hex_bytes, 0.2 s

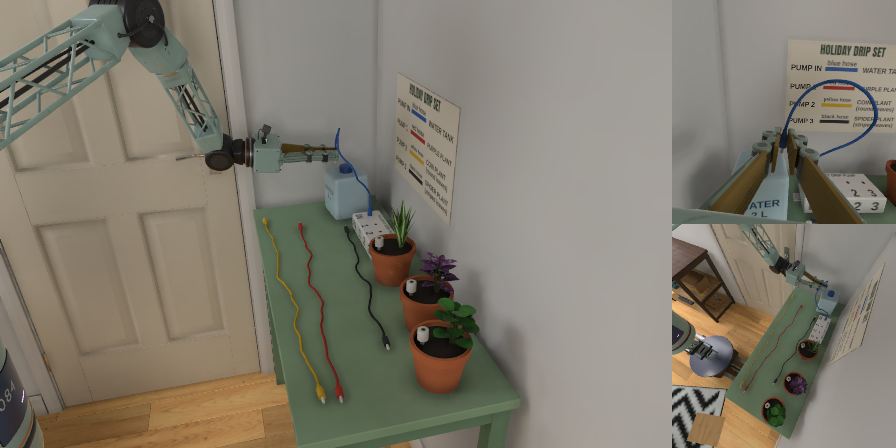R -30 541 1486, 97 11 19, 18 10 -98, 13. Camera 776, -1 47 88, 100 3 0

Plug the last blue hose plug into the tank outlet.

79C69392F8C6861706FFF
